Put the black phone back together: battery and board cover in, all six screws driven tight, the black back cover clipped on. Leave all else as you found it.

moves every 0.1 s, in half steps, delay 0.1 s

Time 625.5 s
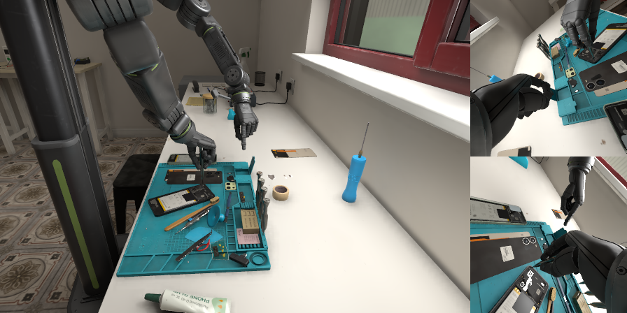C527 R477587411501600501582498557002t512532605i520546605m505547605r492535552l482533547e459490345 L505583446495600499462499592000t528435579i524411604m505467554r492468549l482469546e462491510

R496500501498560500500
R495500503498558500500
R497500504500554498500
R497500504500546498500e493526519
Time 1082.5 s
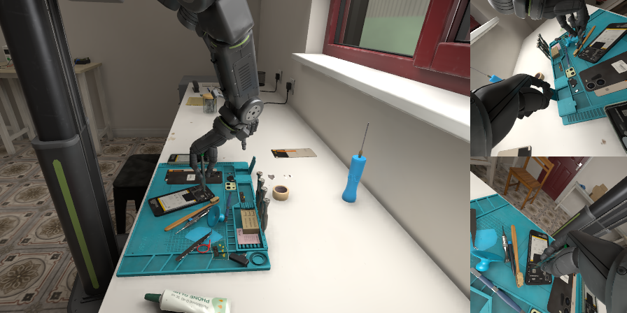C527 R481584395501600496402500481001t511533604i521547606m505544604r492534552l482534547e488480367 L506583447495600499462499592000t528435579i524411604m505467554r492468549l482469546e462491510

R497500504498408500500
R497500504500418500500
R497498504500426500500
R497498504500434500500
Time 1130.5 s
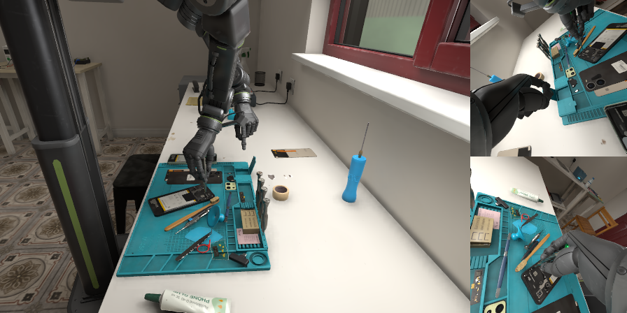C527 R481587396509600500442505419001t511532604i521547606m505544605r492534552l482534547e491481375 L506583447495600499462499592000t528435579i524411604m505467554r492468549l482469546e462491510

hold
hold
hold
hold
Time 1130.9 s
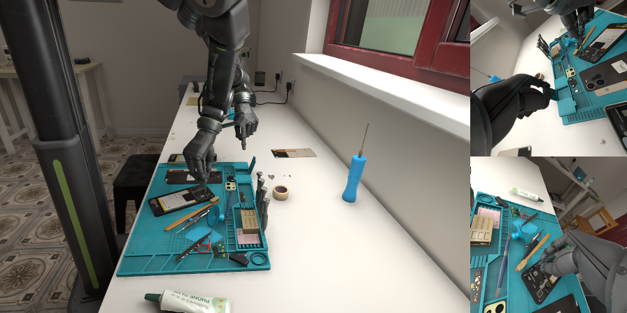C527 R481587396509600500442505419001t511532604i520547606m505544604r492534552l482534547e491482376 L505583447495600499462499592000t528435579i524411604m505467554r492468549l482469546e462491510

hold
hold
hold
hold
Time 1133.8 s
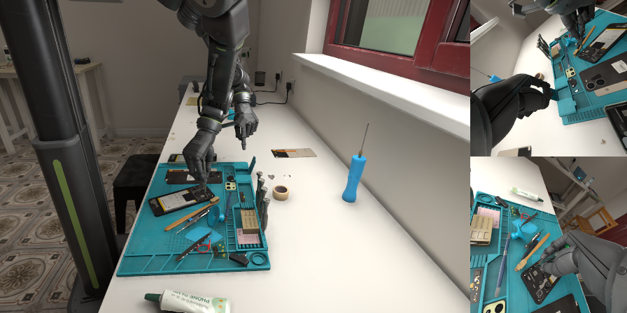C527 R481587396509600500442505419001t511532604i520547606m505544604r492534552l482534547e491482376 L505583447495600499462499592000t528435579i524411604m505467554r492468549l482469546e462491510

hold
hold
hold
hold
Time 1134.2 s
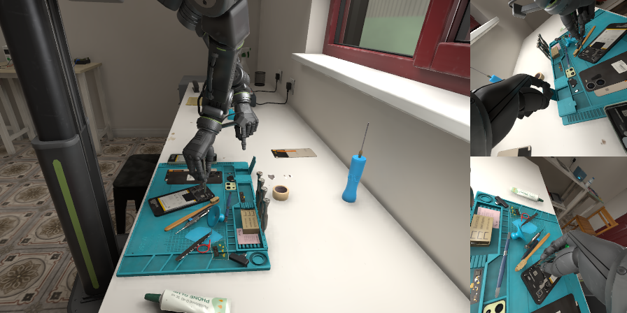C527 R481587396509600500442505419001t511532604i520547606m505544604r492534552l482534547e491482376 L505583447495600499462499592000t528435579i524411604m505467554r492468549l482469546e462491510

R498502500
hold
hold
R500502502500506498500
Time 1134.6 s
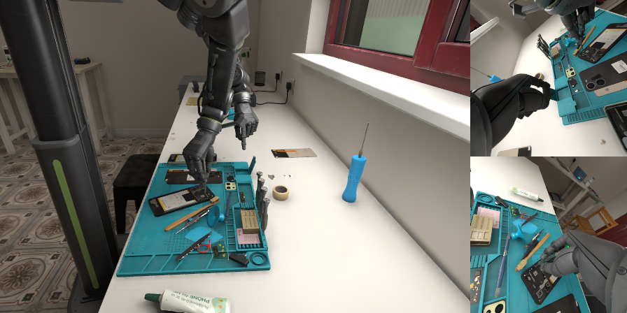C527 R481587396509600500442505419001t511532604i520547606m505544604r492534552l482534547e491482376 L505583447495600499462499592000t528435579i524411604m505467554r492468549l482469546e462491510

R500502502500516500500
R500502502500530500500
R498502502500542500500
R498502502500558500500
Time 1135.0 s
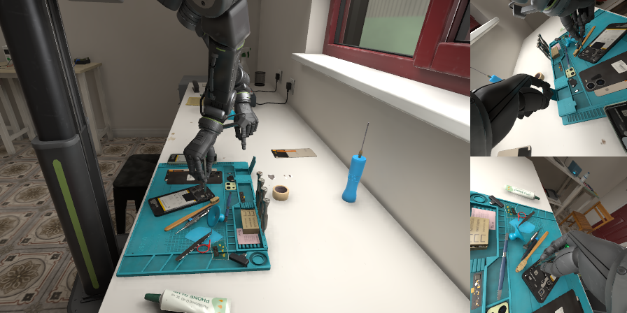C527 R481587396509600499432505427001t511532604i520547606m505544604r492534552l482534547e490482374 L505583447495600499462499592000t528435579i524411604m505467554r492468549l482469546e462491510

R500502502500570500500
R500502500500582500500
R500502502500590500500
R500502500500592500500
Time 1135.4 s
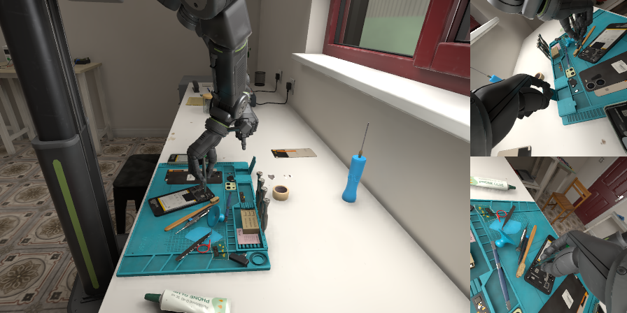C527 R482587396508600495408505461001t511532604i520547606m505544604r492534552l482534547e488483369 L505583447495600499462499592000t528435579i524411604m505467554r492468549l482469546e462491510

R500500502500592500500
R502500500500588500500
R502500500500586500500
R500502500500584500500e477496464
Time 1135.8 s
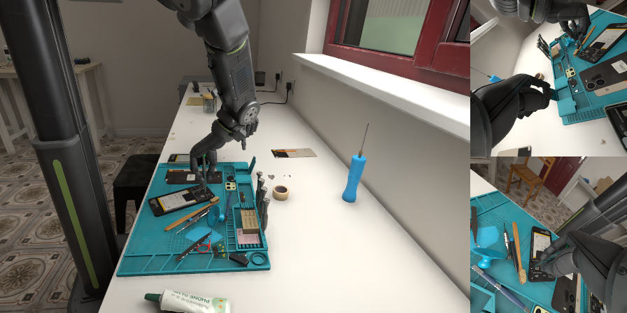C527 R482587396504600492401505509001t511532604i520547606m505545605r492534552l482534547e484483363 L505583447495600499462499592000t528435579i524411604m505467554r492468549l482469546e462491510

R500500500500582498500
R500500500500582500500
R500500498500580500500
R500500498500578500500
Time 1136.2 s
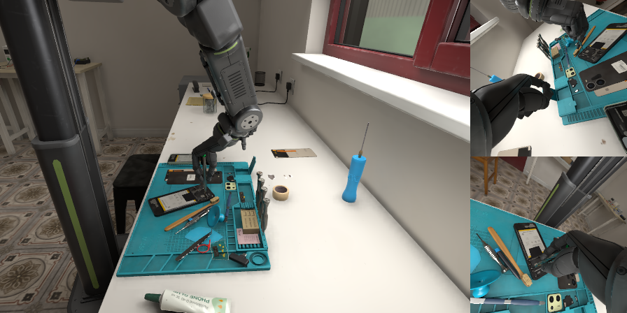C527 R482587396500600491414505551001t511532604i520547606m505545605r492534552l482534547e480482357 L505583447495600499462499592000t528435579i524411604m505467554r492468549l482469546e462491510

R498502500500576500500
R498500500500576500500
R498500500500576500500
R498500498500574498500
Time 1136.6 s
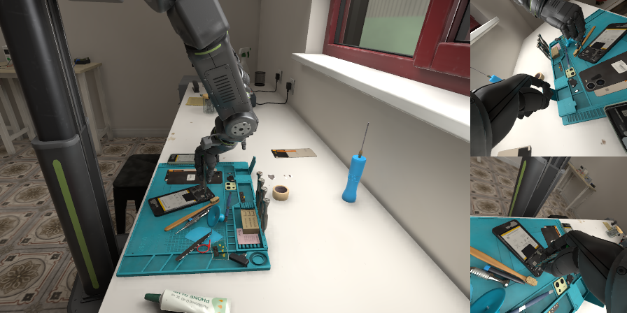C527 R482587396496600491443505582001t511532604i520547606m505545605r492534552l482534547e475481351 L505583447495600499462499592000t528435579i524411604m505467554r492468549l482469546e462491510

R498500500500572498500
R496500499500570498500
R498500500500568500500
R498500500500566500500
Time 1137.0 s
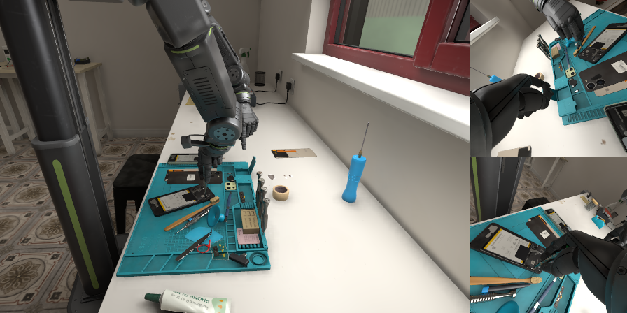C527 R482587396494600493478506597001t511532604i520547606m505545605r492534552l482534547e470480346 L505583447495600499462499592000t528435579i524411604m505467554r492468549l482469546e462491510

R498500498500564500500
R496500499500562500500
R496500499500560500500
R496502499500558500500
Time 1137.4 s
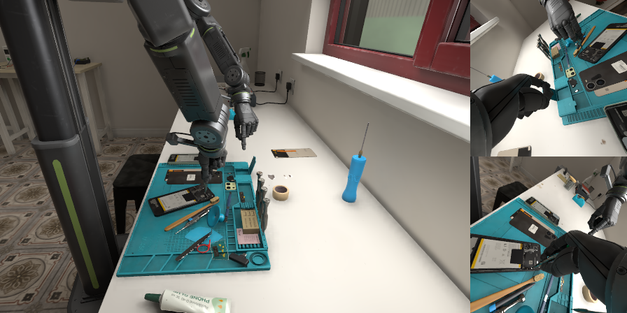C527 R482587396492600495512506599001t511532604i520547606m505544605r492534552l482534547e466479343 L505583447495600499462499592000t528435579i524411604m505467554r492468549l482469546e462491510

R496500499500558498500
R496500499500556498500
R496500499500556500500
R496500499500558500500
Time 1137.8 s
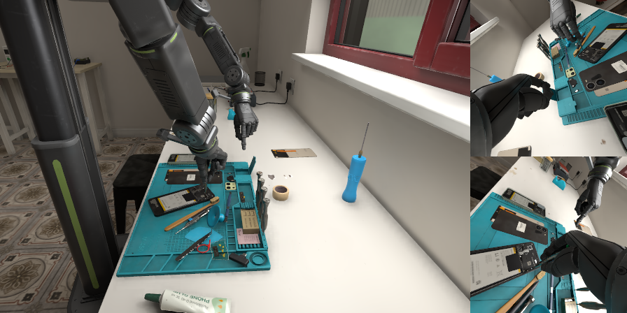C527 R482587395491600498542506591001t511532604i520547606m505545605r492534552l482534547e462479340 L505583447495600499462499592000t528435579i524411604m505467554r492468549l482469546e462491510

R496500501500562500500
R496500501500566500500
R496500501500568500500
R496500499500570500500
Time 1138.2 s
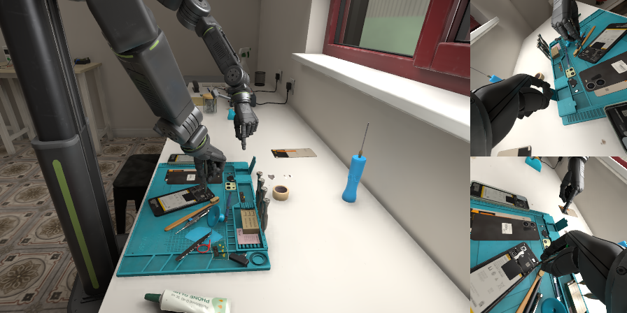C527 R482587395490600501571506571001t511532604i520547606m505544605r492534552l482534547e458480339 L505583447495600499462499592000t528435579i524411604m505467554r492468549l482469546e462491510

R496502501500570498500
R496502501500568498500
R494502501500566500500
R494500501500562500500
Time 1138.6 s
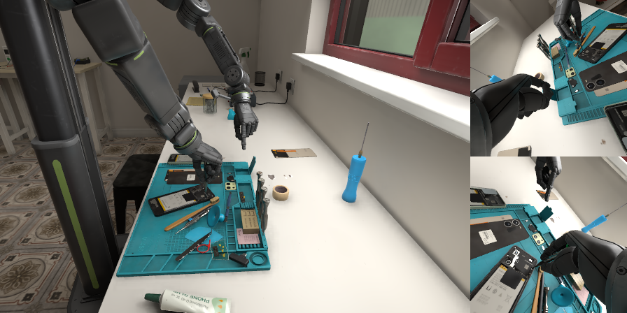C527 R482587395492600505592505540001t511532604i520547606m505544605r492534552l482534547e454483339 L505583447495600499462499592000t528435579i524411604m505467554r492468549l482469546e462491510

R496500501500558500500
R496500501500548500500
R496500499498536500500
R496502501
